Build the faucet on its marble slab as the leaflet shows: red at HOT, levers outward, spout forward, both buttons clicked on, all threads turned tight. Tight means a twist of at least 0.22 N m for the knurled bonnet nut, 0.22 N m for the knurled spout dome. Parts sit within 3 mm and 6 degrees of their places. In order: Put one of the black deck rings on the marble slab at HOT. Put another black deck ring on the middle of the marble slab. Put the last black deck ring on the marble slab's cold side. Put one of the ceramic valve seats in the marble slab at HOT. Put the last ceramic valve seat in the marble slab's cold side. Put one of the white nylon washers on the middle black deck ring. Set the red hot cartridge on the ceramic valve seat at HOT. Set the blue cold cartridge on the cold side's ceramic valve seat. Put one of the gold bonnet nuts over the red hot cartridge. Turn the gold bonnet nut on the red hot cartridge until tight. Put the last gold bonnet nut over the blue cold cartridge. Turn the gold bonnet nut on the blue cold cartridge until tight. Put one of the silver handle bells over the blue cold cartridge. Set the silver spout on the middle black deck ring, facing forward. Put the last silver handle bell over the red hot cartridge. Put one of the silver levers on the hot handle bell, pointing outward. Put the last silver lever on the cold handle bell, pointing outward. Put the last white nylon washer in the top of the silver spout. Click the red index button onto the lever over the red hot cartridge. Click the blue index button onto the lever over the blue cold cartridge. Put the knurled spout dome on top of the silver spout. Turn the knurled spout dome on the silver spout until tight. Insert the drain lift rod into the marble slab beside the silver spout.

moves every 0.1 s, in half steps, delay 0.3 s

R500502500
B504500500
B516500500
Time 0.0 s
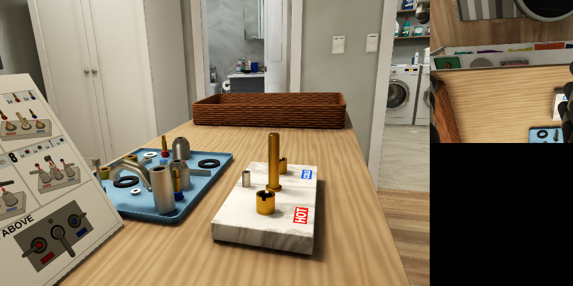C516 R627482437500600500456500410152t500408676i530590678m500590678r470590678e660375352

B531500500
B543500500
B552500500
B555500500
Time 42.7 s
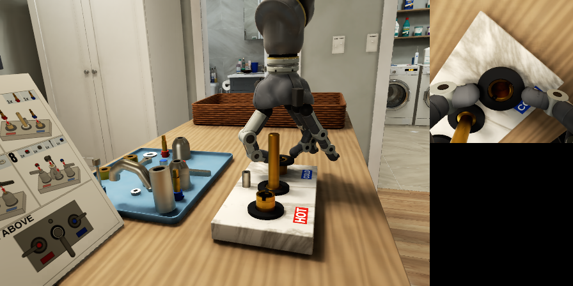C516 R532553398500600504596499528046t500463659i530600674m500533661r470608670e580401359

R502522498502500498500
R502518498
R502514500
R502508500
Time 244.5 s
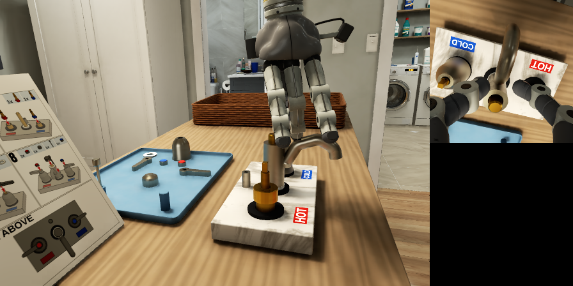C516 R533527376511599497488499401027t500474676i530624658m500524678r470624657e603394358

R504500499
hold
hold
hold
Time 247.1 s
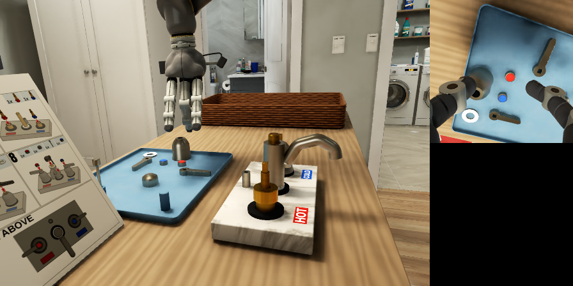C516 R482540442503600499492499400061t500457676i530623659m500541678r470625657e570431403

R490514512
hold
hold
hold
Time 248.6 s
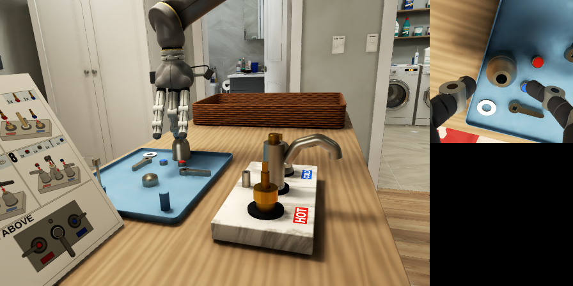C516 R474545452500600500494500400061t500457676i530623659m500541678r470625657e562444407

R504536497e476556512
R506534499e472552505
R504530497
R503524495
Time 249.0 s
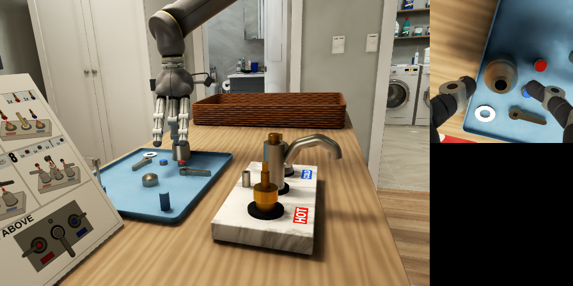C516 R474551451501600500494500400061t500457676i530623659m500541678r470625657e561447409

R504516497
hold
R504502497
hold
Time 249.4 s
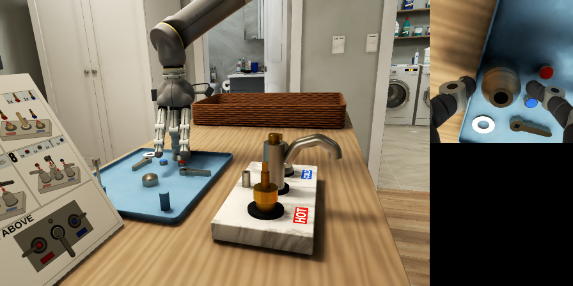C516 R474557451501600500493500400061t500457676i530623659m500541678r470625657e560450410

hold
Rt500504500i500502498m500496500
Rt500505500m500495500
hold
Rt500505500m500495500
Rt500505500m500495500
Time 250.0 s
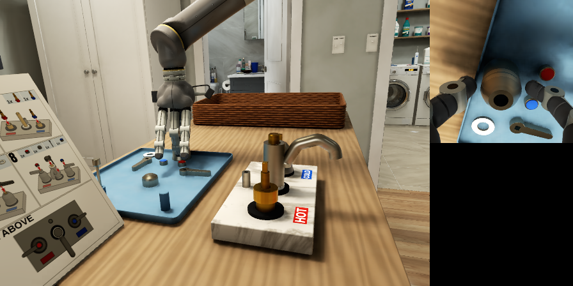C516 R474558451500600500494500400058t500458676i530622659m500539678r470625657e560450410

Rt500505500m500495500
Rt500505500m500495500
Rt500502499i500502498m500496499r500499501
Rt500506498i500499500m500489497r500495504
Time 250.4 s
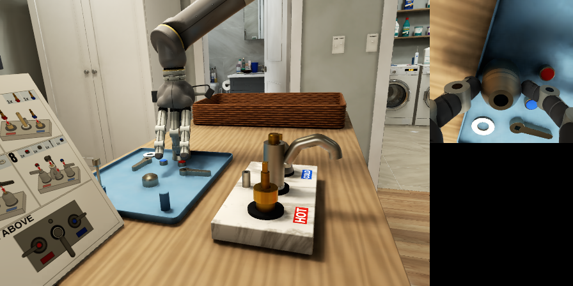C516 R474558451500600500494500400047t500464676i530622660m500534678r470625657e560450410

Rt500511497i500495504m500483495r500493506
Ri500493505m500483495r500492506
Rt500512497i500494504m500482495r500492506
R504496499i500496503r500492506
R504492499r500492505
R504486497i500501499r500492505
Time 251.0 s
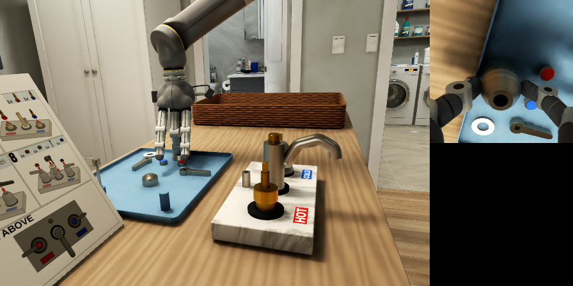C516 R474558451500600500494500400044t500465675i530613666m500532678r470618662e560450410

R504482497r500492505
R504476497r500492505
R504468497r500492504
R506466497r500492504
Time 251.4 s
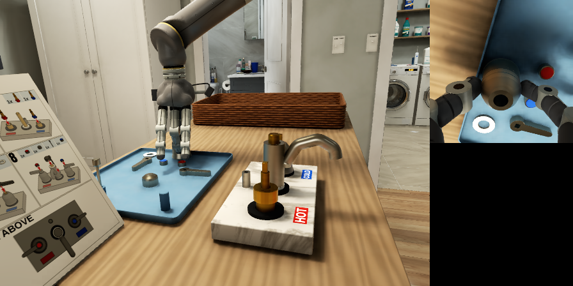C516 R474556452500600500493500400044t500465675i530608670m500532678r470608669e560450410

R506480497
R504494499
hold
hold
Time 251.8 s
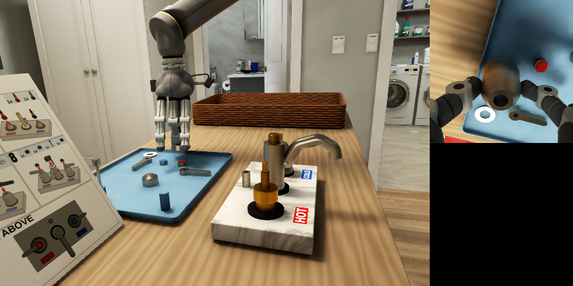C516 R474550451500600500494500400044t500465675i530603673m500532678r470599674e561446409

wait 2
R506500497
hold
R506500497
hold
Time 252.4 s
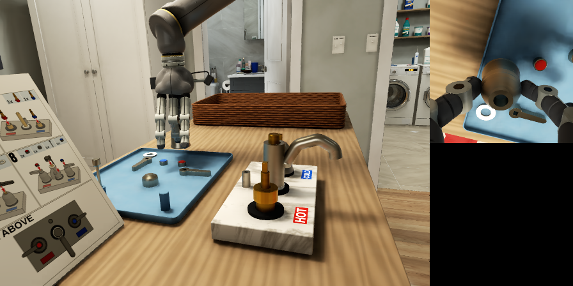C516 R474549452500600500494500400044t500465675i530603673m500532678r470596676e561446408

hold
hold
R516492475500498500500
R527484446500496500500
R537474424500494502500
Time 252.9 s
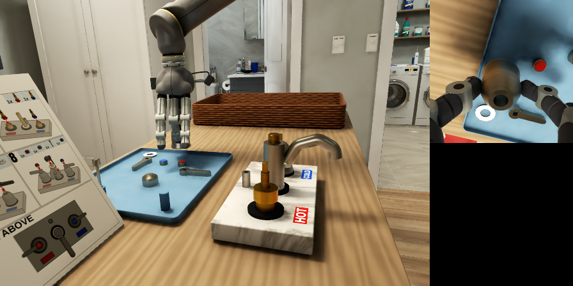C516 R474549451500600500494500400044t500465675i530603673m500532678r470596676e562446409

R543470411500492502500
R549466398498490500500
R555464387498488498500
R556462382500488498500
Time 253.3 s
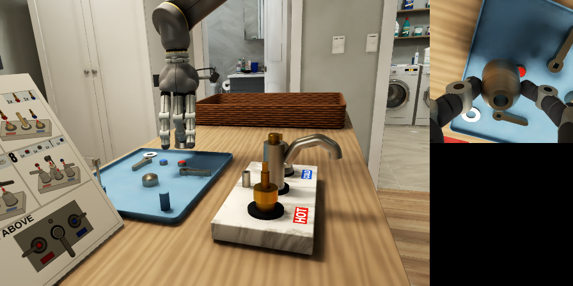C516 R480545439500600501497501400044t500465675i530603673m500532678r470596676e570431404

R556462382500488498500e524456463
R558462382498488498500
R558462382498488498500
R556460380498488498500
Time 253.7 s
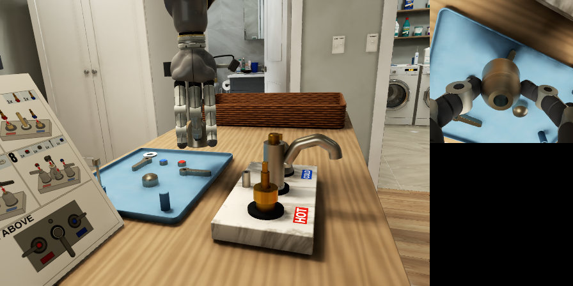C516 R490539417500600501505501400044t500465675i530603673m500532678r470596676e577418395

R556462380498488498500
R555470385498488498500
R552478389498488498500
R546488403496490501500
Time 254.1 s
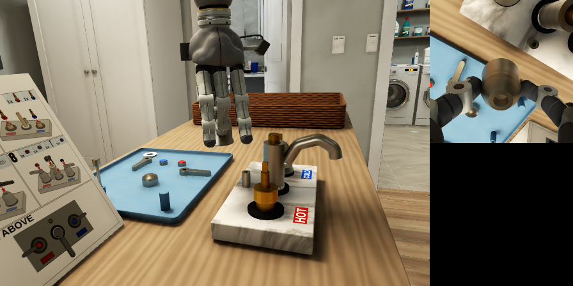C516 R502530391500600501514501401044t500465675i530603673m500532678r470596676e588405381

R538496418496492501500
R528502440498494498500
R519508460498496498500
R510506478
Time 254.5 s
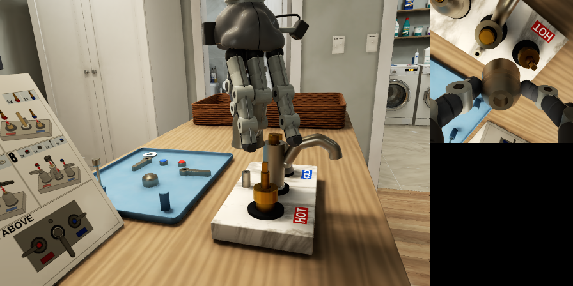C516 R513526368500600501522501403044t500465675i530603673m500532678r470596676e597396365

hold
hold
R504498499
hold
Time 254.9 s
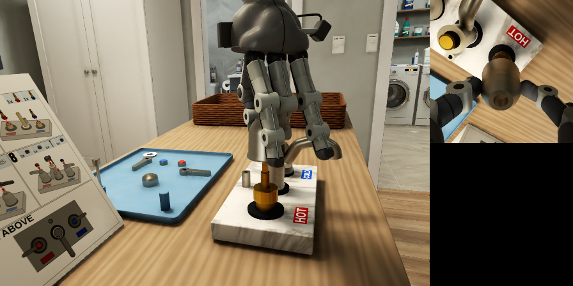C516 R517527358500600501525501403044t500465675i530603673m500532678r470596676e598395361

hold
hold
hold
R504496499
hold
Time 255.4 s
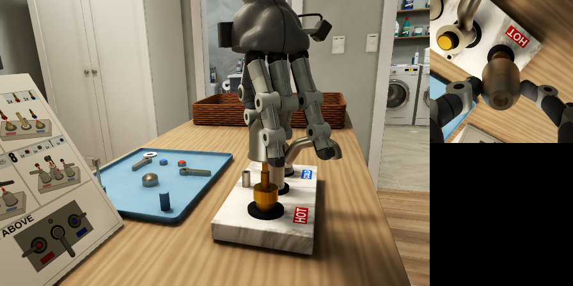C516 R518527358501600500525500403044t500465675i530603673m500532678r470596676e598395361

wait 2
R504508497
R504516497
R504524499
R504528497
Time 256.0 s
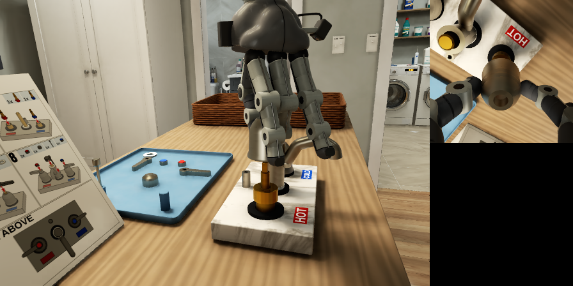C516 R518527358501600500525500403044t500465675i530603673m500532678r470596676e598395361

R504534497
R504538497
R504536499
R504532499
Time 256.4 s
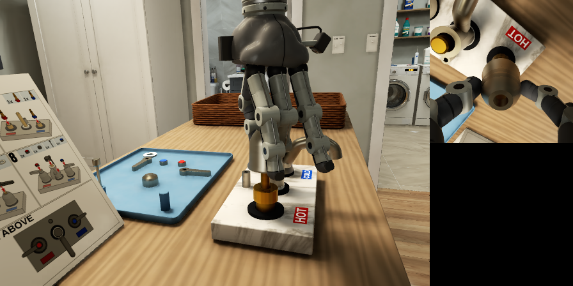C516 R518533358501600500525500403044t500465675i530603673m500532678r470596676e593397366

R504526499
R504520497
R504516497
R502512500
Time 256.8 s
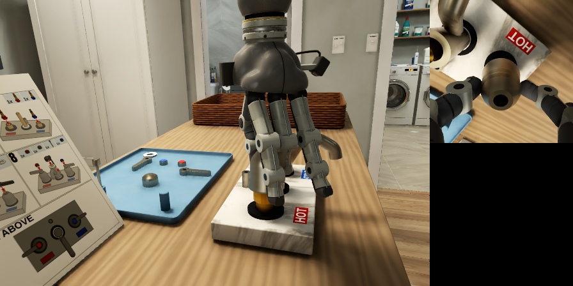C516 R518541358501600500525500403044t500465675i530603673m500532678r470596676e589400369

R502506500
R502502500
R504502497
R504502497
